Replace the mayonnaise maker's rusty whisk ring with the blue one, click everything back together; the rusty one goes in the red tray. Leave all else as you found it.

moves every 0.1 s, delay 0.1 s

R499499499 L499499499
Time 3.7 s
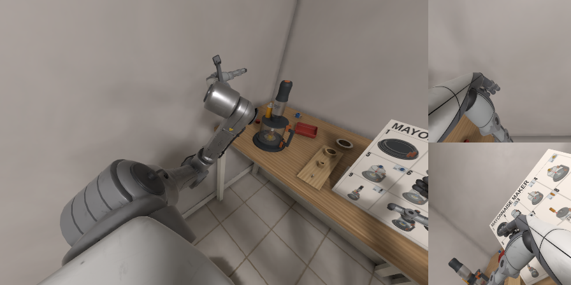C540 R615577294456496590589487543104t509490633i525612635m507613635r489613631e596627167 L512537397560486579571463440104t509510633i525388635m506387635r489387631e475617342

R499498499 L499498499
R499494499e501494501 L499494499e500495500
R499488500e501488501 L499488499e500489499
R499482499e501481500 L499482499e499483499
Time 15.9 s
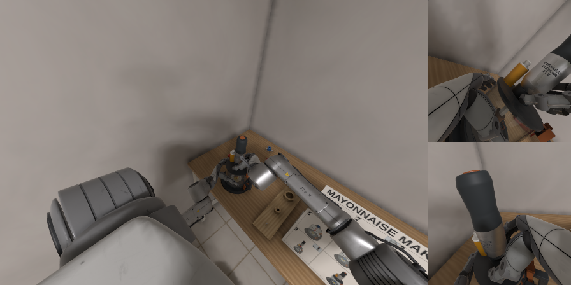C540 R529638374449571548569501573068t512509634i526593636m507593635r489544571e588598259 L525656374597521514514500401104t507528625i525369622m507369623r489368619e429641272

L500498499
Rt500501500i500499500m500498500 Lt500500499i500502501m500502501r500501501
Rt501504500i500495500m500495500 Lt501496501i500505504m500505504r500505504
Lm500505504
Rt501504500i500495500m500495500 Lt500497502i500504504m500505504r500505504
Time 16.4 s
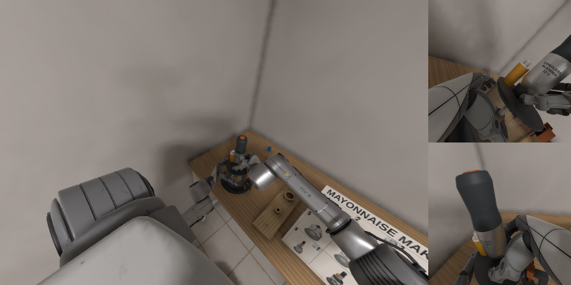C540 R529638374449571548569501572063t512511634i526590636m507590635r489544571e588598259 L525656374597521514514500401104t507527625i525372624m507372626r489371621e429641272

Rt501504500i500495500m500495500 Lt500503499i500505504m500505504r500505504
Rt501504500i500495500m500495500 Lt499505498i500506504m500505504r500505504
Rt501504500i500495500m500495500 Li500507504m500506503r500506504
Rt501504500i500495500m500495500 Lt500503498i500507504m500506503r500506503
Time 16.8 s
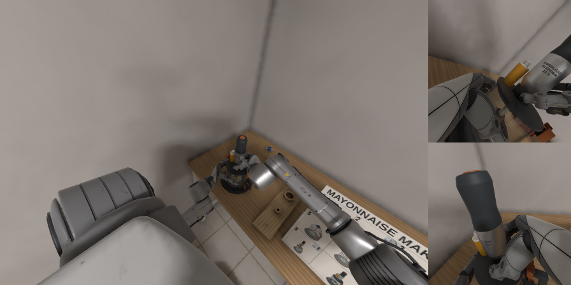C540 R529638374449571548569501572052t513516634i526584636m507584635r489544571e588598259 L525656375597521514514500401104t506529624i525378629m506378630r489377626e429641272

Rt501504500i500495500m500495500 Li500506503m500506503r500506503
Rt501504500i500495500m500495500 L500499498i500506503m500505503r500506503
Rt501504500i500495500m500495500 Li500505503m500505503
Rt501504500i500499500m500500499 Li500504502m500505502r500505502
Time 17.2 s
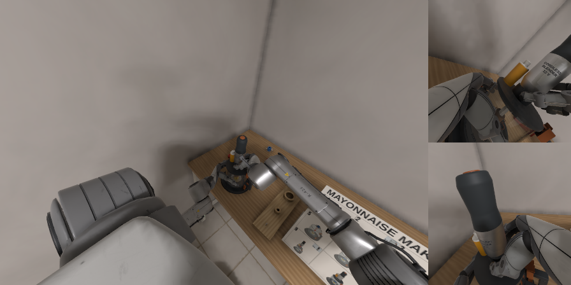C540 R529638374449571548569501572043t513520634i526579636m507579636r489544571e588598259 L525656374597521514514500401104t506531623i525385633m506384634r489384629e429641272

Rt501513498i499493499m500494498r500500499 Li500499500m500505501r500504501
Rt502527493i498487496m500487495r500500497 Lm500501500r500504501
Rt504538487i498480494m499481493 Lt499492504i500506502m500503500r500504500
Rt503536488r500500497 Lt499480509i499515504m500507501
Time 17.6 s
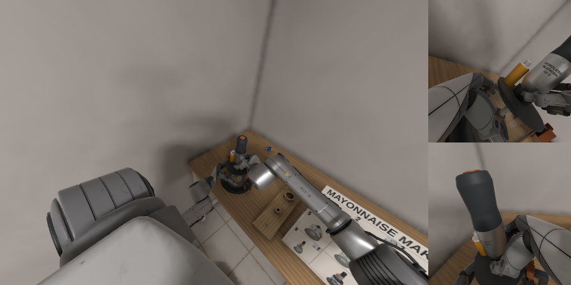C540 R529638374449571548569501572039t514522634i526577635m507578635r489544569e588598258 L525656374597521514514500401104t506531623i525383633m506387635r489389631e429641272

Rt504537488i498480495m499481494r500500497 Lt499468511i499523505m500512501r500505501
Rt504537488m500481494r500500497 Lt498468509i499523504m500512501r500507501
Rt504537487i497481495r500500497 Lt498469507i499523504m500513500
Rt504538487r500501497 Lt498468506
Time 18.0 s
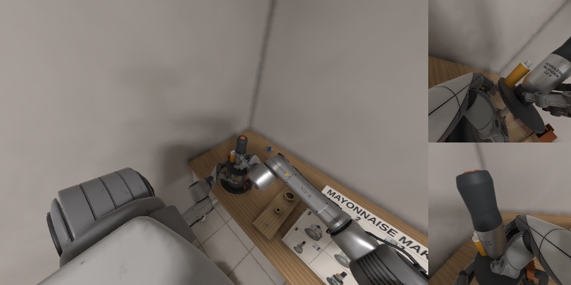C540 R530638373449571548569500573038t514522634i527576635m506577635r489544566e588598258 L525656375597521514514500401104t508519629i525390635m506390636r489391631e429641272

Rt504538487r500501497 Lt498468506
Rt504538487r500501497 Lt498468506r500506501
Rt503538487 Lt498469505m500513500
Rt503538487r500501498 Lt498469505i499524504r500507501
Rt503538487 Lt498470505
